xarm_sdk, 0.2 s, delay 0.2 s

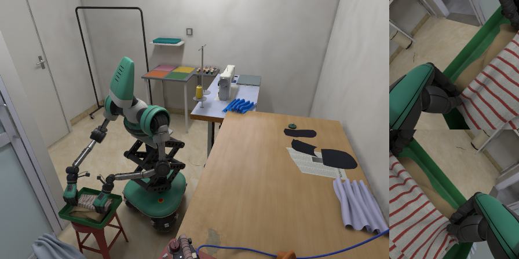R 602 -86 515, 0 1 -100, 74 67 1, 0, tips 17 43 124, 18 57 127, 5 52 126, -12 48 122, -28 50 110. L 527 100 518, 0 0 -100, -99 -11 0, 0, tips 14 -38 126, 19 -52 126, 5 -50 127, -13 -48 122, -28 -50 109. Base. Camera 938 1244 1731, -65 -56 -51, -65 76 -1
right.set_servo_cartesian([602.2, -85.7, 515.0, 179.5, -0.2, 132.1])
right.set_gripper_position(0)
right.move_thumb(16.6, 43.2, 124.3)
right.move_index(18.3, 56.8, 127.0)
right.move_middle(4.9, 51.6, 125.6)
right.move_ring(-12.5, 48.0, 121.7)
right.move_little(-28.0, 50.0, 109.6)
left.set_servo_cartesian([527.4, 100.4, 518.0, 180.0, -0.3, -83.6])
left.set_gripper_position(0)
left.move_thumb(14.1, -38.3, 125.5)
left.move_index(19.1, -52.2, 126.1)
left.move_middle(4.5, -50.3, 126.9)
left.move_ring(-12.6, -47.8, 121.7)
left.move_little(-27.6, -49.8, 109.5)
base.move(0.0, 0.0, 0.0)

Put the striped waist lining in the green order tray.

right.set_servo_cartesian([606.0, -83.3, 515.2, 179.5, -0.1, 132.1])
right.set_gripper_position(274)
right.move_thumb(14.6, 24.5, 124.3)
right.move_index(21.5, 69.5, 125.8)
right.move_middle(4.0, 68.1, 125.0)
right.move_ring(-12.3, 66.7, 122.0)
right.move_little(-28.2, 68.3, 109.8)
left.set_servo_cartesian([532.0, 102.1, 517.0, 179.9, -0.2, -83.7])
left.set_gripper_position(263)
left.move_thumb(14.9, -24.8, 124.3)
left.move_index(21.0, -68.3, 125.1)
left.move_middle(3.9, -68.0, 125.3)
left.move_ring(-12.0, -65.0, 121.2)
left.move_little(-28.0, -68.6, 109.5)
base.move(0.0, -0.1, 0.0)
